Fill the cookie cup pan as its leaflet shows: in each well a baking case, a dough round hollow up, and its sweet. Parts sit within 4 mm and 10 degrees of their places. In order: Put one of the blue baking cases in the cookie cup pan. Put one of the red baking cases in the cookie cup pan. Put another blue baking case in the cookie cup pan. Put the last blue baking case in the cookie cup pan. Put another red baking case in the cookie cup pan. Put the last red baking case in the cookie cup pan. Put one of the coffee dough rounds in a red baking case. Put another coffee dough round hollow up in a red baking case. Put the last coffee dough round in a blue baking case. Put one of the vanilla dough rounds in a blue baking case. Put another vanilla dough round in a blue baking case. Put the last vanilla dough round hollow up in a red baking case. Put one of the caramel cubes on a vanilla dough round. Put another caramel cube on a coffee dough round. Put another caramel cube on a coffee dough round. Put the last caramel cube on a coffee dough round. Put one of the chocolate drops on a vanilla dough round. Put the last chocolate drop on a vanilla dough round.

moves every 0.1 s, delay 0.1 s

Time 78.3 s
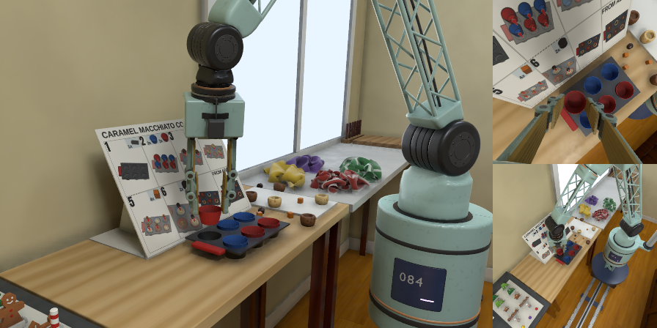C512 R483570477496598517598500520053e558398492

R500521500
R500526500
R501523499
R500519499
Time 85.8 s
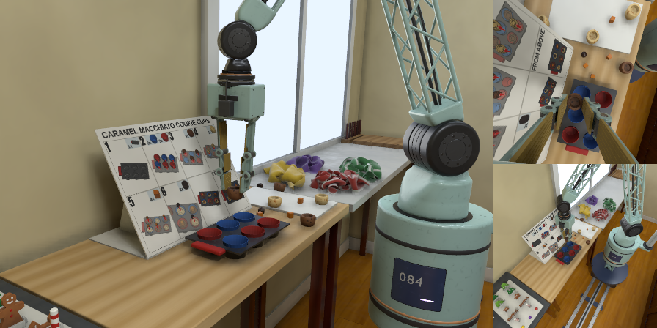C512 R493566502501600503590501456038e567392510

R478503453
R481505461
R485507469
R489509479
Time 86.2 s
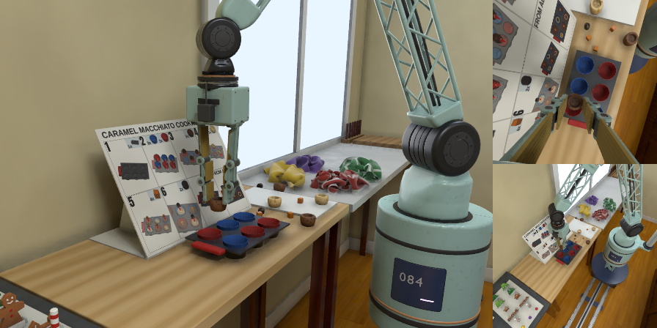C512 R485568483501600502590500456038e560396501

R493511487
R497508494
hold
hold
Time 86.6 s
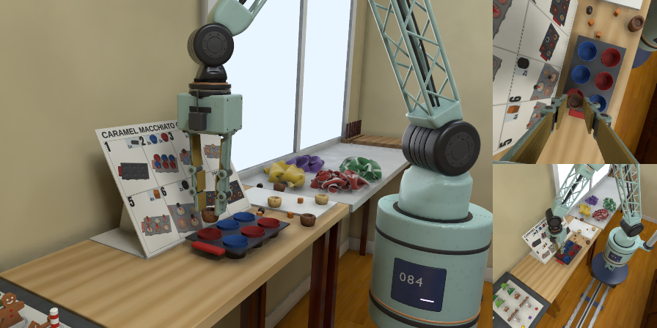C512 R483571478500600500590500456038e557398500

R500500501
hold
hold
R499509499
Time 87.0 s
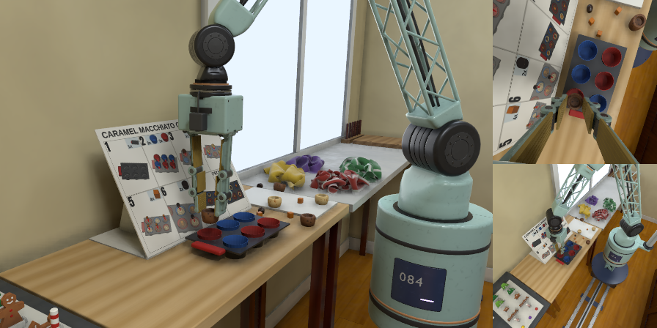C512 R483571478500600500590500456038e557397500

R498517498
R498521498
R500518500
R500515500
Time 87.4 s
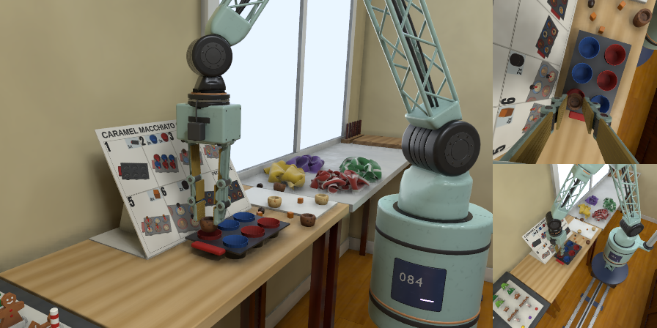C512 R482578478501600500590499456038e551401498

R501511500
R501506500
R500503500500500500515
R500500500500500500509
